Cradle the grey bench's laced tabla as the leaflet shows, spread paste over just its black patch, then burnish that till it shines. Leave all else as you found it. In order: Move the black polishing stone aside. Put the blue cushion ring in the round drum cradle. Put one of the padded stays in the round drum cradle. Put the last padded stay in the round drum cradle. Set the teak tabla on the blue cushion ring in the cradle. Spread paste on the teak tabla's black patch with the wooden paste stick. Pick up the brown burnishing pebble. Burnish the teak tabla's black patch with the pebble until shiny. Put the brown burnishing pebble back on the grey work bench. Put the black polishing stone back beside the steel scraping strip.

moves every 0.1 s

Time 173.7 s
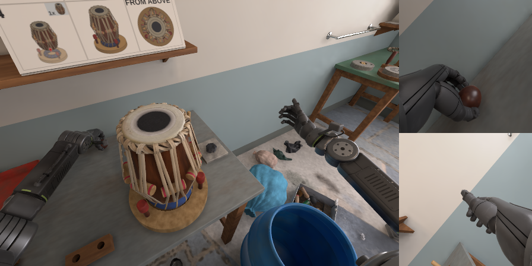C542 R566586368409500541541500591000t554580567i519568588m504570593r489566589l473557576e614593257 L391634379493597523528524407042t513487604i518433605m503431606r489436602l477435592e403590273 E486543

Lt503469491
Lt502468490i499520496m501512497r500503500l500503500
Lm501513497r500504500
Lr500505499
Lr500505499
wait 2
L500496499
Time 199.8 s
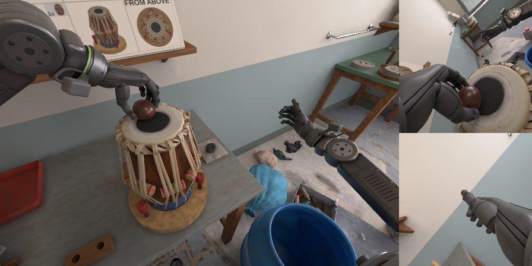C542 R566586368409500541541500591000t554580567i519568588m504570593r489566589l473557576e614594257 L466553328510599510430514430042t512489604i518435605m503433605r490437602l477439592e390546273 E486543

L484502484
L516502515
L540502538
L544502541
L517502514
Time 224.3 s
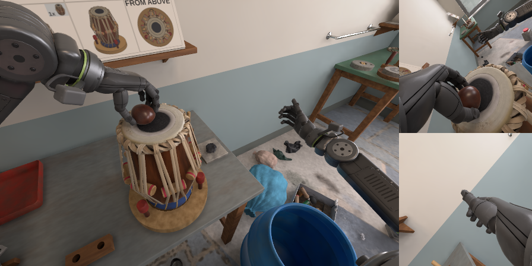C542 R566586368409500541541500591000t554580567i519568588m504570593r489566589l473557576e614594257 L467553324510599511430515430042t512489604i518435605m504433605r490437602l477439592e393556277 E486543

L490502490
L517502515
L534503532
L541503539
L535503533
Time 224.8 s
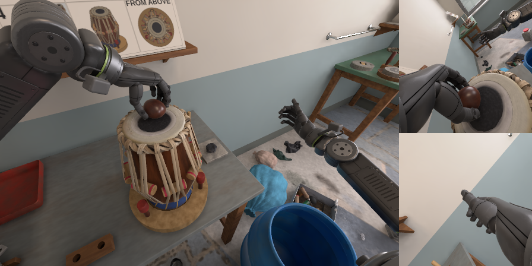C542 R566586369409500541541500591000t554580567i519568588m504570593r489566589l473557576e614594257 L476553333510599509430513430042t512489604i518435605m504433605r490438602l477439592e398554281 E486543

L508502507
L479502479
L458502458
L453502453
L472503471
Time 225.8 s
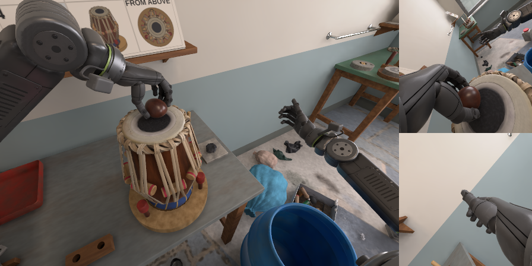C542 R566586369409500541541500591000t554580567i519568588m504570593r489566589l473557576e614594257 L476553333509599509430513430042t512489604i518435605m504433605r490438602l477439592e399554282 E486543

L501502499
L475502475
L457502458
L453502454
L475502475
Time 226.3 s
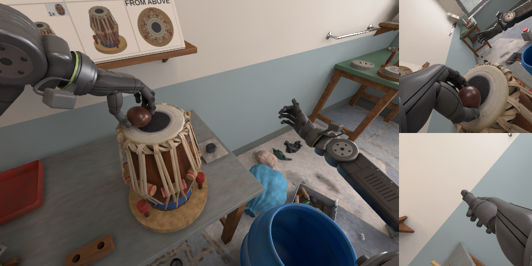C542 R566586368409500541541500591000t554580567i519568588m504570593r489566589l473557576e614594257 L467553323510599510430515430042t512489604i518435605m504433605r490437602l477439592e391556274 E486543

L504502503
L530502529
L542502540
L537503534
L523503519
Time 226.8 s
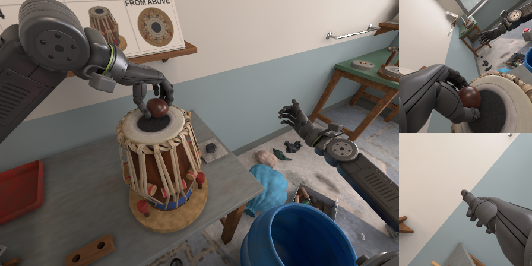C542 R566586369409500541541500591000t554580567i519568588m504570593r489566589l473557576e614594257 L475553332509599509430513430042t512489604i518435605m504433605r490438602l477439592e399554282 E486543

L495502494
L471502472
L455502456t503466490m500513496
L454502454
L480502478
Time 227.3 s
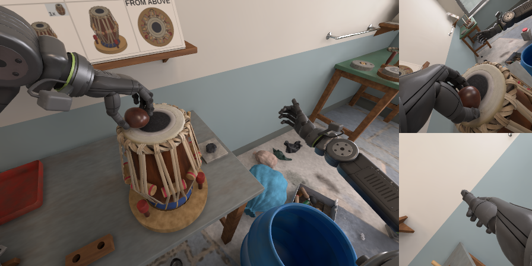C542 R566586368409500541541500591000t554580567i519568588m504570593r489566589l473557576e614594257 L465553321510599511430515430042t513489604i518435605m503434605r490438602l477439592e390556274 E486543

L511502509
L536502534
L545502543
L535503533
L517503514
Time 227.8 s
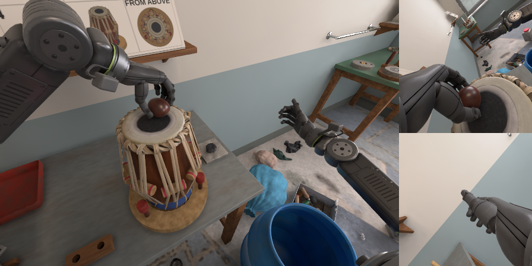C542 R566586368409500541541500591000t554580567i519568588m504570593r489566589l473557576e614594257 L477553333509599509430513430042t514489604i517435605m503434604r490438602l477439592e400554283 E486543

L490502488
L468502468t500466490r500504499
L454502456
L455502456
L483502482
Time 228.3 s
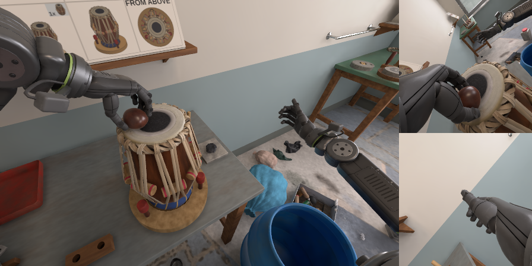C542 R566586368409500541541500591000t554580567i519568588m504570593r489566589l473557576e614594257 L464553321510599511430515430042t513489604i517435605m503434604r490438602l477439592e390556273 E486543

L515502514
L540502538
L547503545
L534503530
L513502510
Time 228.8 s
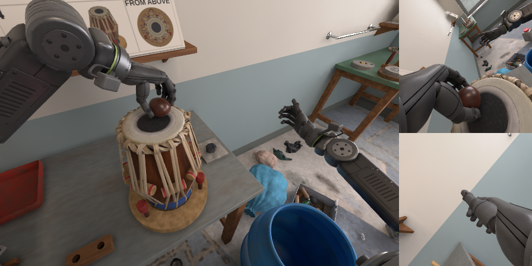C542 R566586369409500541541500591000t554580567i519568588m504570593r489566589l473557576e614594257 L477553333509599509430513430042t513489604i517435605m503434604r490438602l477439592e400554283 E486543

L485502485
L466502467
L455502456
L459502459
L486502486t499466490m501512497
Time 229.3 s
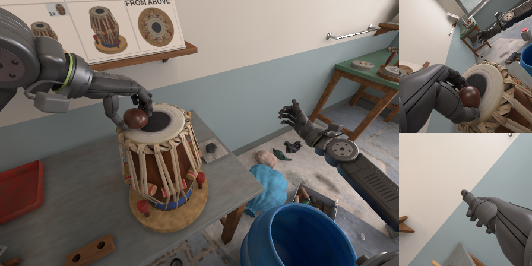C542 R566586368409500541541500591000t554580567i519568588m504570593r489566589l473557576e614594257 L465553321510599511430515430042t513489604i517435605m503434604r490438602l477439592e390556273 E486543

L518502516
L540503538
L547503544
hold
L509502507t502466491i499516497r501504499
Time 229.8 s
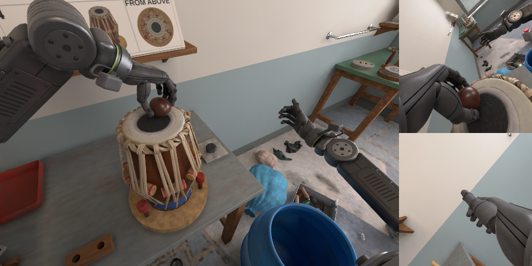C542 R566586368409500541541500591000t554580567i519568588m504570593r489566589l473557576e613594257 L478554333509599509430513430042t510490604i518436605m503434604r490437602l477439592e400553283 E486543

L482502482
L464502465
L457502457
L462502462
L490502489
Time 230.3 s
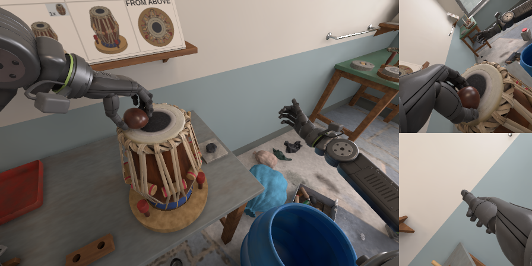C542 R566586368409500541541500591000t554580567i519568588m504570593r489566589l473557576e614594257 L465554321510599510430514430042t510489604i517435605m503433604r490437602l477439592e390556273 E486543

L517502515t504466490i499518496
L524502523
L517502515
hold
hold
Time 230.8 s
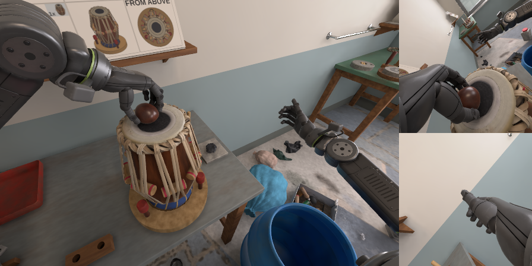C542 R566586369409500541541500591000t554580567i519568588m504570593r489566589l473557576e614594257 L471553326510599509430513430042t512489604i517436605m503434604r490437602l477439592e395555278 E486543

hold
L497503496
L484502482
L473502471
L485502483
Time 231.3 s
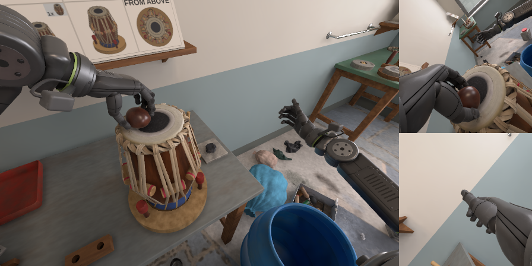C542 R566587368409500541541500591000t554580567i519568588m504570593r489566589l473557576e613594257 L467553322510599510430514430042t512489604i517435605m503433604r490437602l477439592e390555274 E486543

L509502507
L533502532499500500500
L544502542
L537502534
L520503517
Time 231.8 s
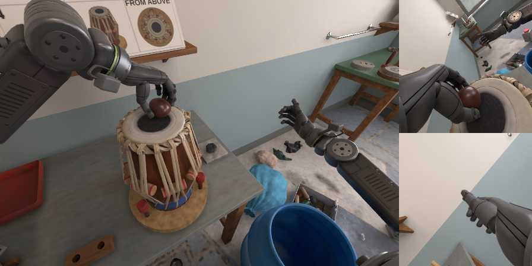C542 R566586369409500541541500591000t554580567i519568588m504570593r489566589l473557576e614594257 L478553333510599509430513430042t512489604i517435605m503434604r490437602l477439592e400554283 E486543

L492502491
L469502469
L454502455
L454502454
L480501480
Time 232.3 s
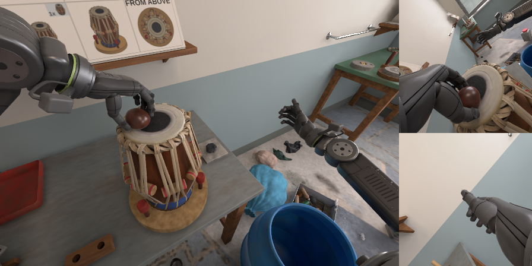C542 R566586368409500541541500591000t554580567i519568588m504570593r489566589l473557576e614594257 L466553320511599511430515430042t512489604i517435605m503433604r490437602l477439592e391556274 E486543

L512501511
L537502536
L546502543
L536502532
L518503514
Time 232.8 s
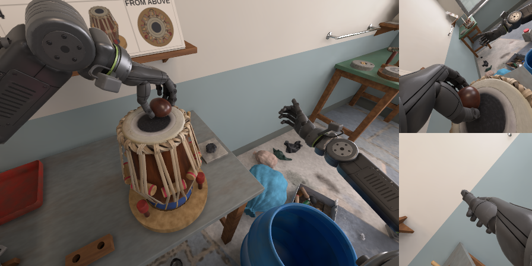C542 R566586369409500541541500591000t554580567i519568588m504570593r489566589l473557576e614594257 L477553332510599509430513430042t512489604i517435605m503434604r490438602l477439592e400554283 E486543

L491502489
L468502469
L454502455
L454502455
L481501480
